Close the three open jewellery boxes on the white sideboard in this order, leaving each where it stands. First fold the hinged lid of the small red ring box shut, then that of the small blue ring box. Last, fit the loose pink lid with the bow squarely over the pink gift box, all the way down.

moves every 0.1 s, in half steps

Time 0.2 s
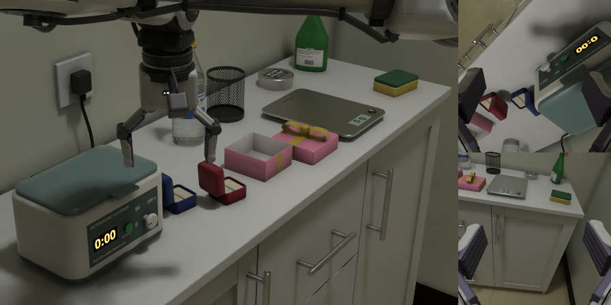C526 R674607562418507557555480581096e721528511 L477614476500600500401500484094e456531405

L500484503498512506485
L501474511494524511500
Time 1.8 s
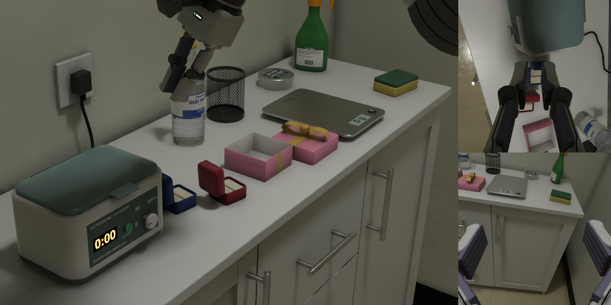C526 R674608563418507557555480581096e721527511 L478596500456590496437472573015e492481459

L501522531492536517493
L502528527491538515500
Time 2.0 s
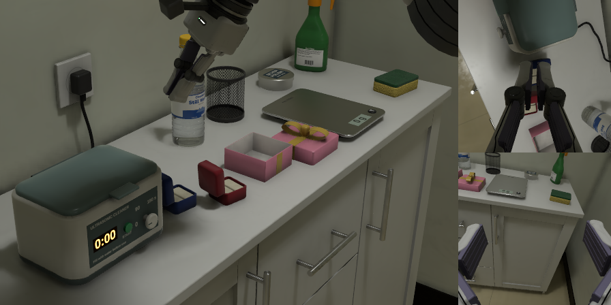C526 R674607563418507557555480581096e721527511 L478599503450587499449471581005e497482465

L502532524491538515495
L500536520492536514500
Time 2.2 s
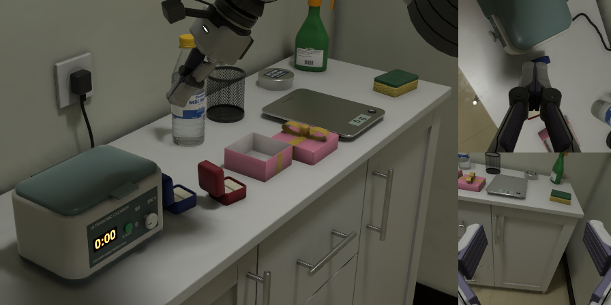C526 R674607563418507557555480581096e721527511 L478603506446584503462472588000e500484470

L500536520493536515500
L499536517493536515500
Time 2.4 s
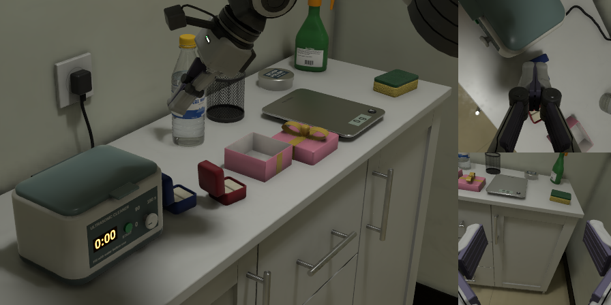C526 R674607562418507557555480581096e721527511 L478606508442581508475473593000e503488475

L501538516491538515500
L501538516491538515500
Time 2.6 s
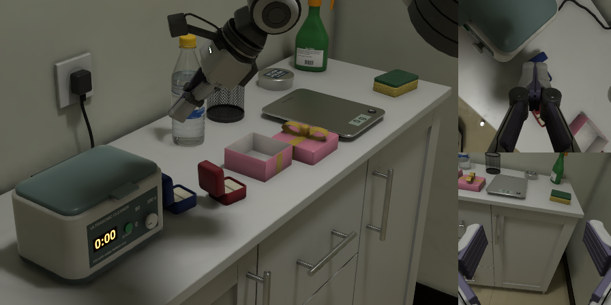C526 R674607562418507557555480581096e721527511 L478610510439578513488475596000e504492479

L501538518492538517500
L501536518493536515500
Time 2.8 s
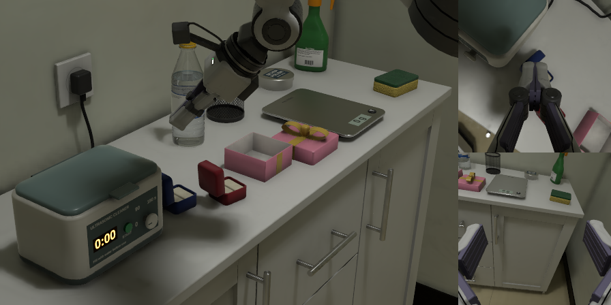C526 R674607563418507557555480581096e721527511 L478614512437575518502478598000e506496483

L501536518491536515500
L501538516491536515500
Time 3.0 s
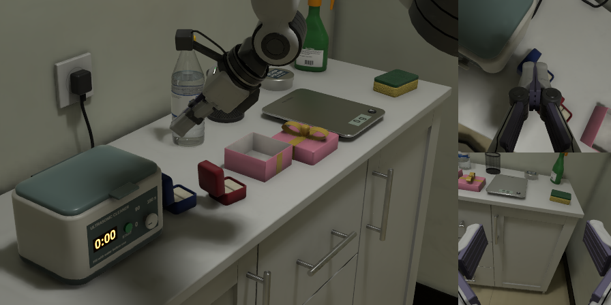C526 R674607563418507557555480581096e721527511 L478618514435572524516482597000e507500486

L501538516491538515500
L501536518492538514500
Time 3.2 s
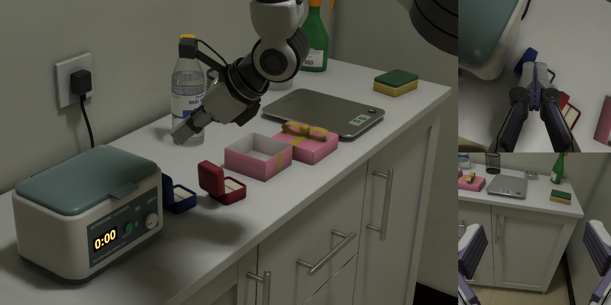C526 R674607563418507557555480581096e721527511 L479622516435570530529487595000e508505488

L501536518492538514500
L502536517492536517500
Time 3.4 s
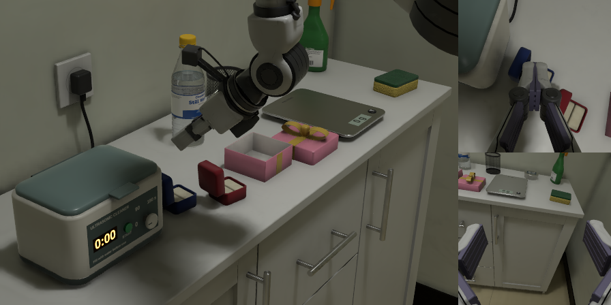C526 R674607562418507557555480581096e721527511 L479626518436568536542492590000e507510490

L502536517493534515500
L502530514493530512500
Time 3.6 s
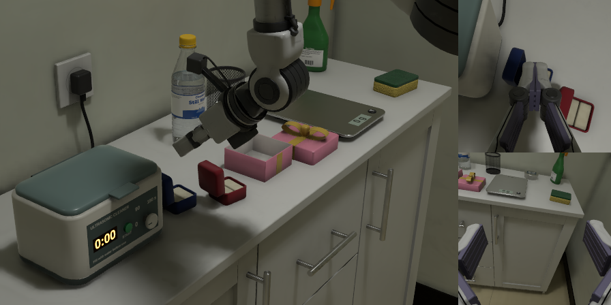C526 R674607563418507557555480581096e721527511 L479630521437565542552497585000e508515491

L501520508494522508500
L500510503496512505500
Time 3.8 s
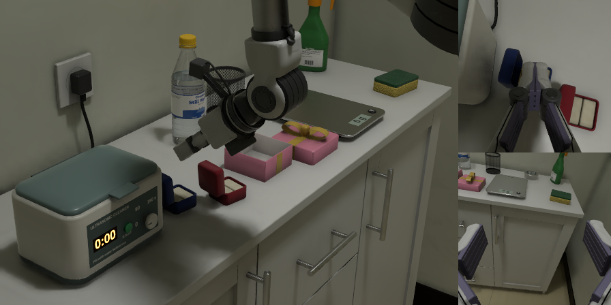C526 R674607563418507557555480581096e721527511 L479632521438565544558500581000e507518492

hold
L500500497
hold
